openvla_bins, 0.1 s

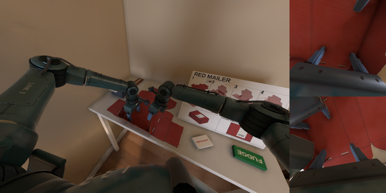R 53 106 578, -21 66 72, 65 -46 61, 76. L -67 117 625, 0 76 65, -51 56 -66, 80. Base. Camera 508, 0 -76 -65

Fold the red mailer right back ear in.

135 126 130 124 138 137 177 128 128 128 128 128 128 184 128 128 128
